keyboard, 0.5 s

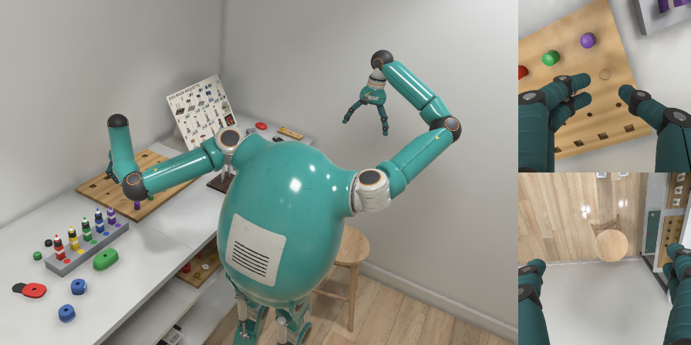R 444 663 1380, 0 100 0, -85 0 52, 126, tips 0 -75 146, 12 74 147, -12 74 147. L -429 972 1372, 1 100 0, -83 0 -56, 29, tips 0 24 145, 12 -23 146, -12 -22 146. Base. Camera 1896, 5 55 84, 100 -9 0

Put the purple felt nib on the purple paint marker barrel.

L> d20 f52 w79 q12
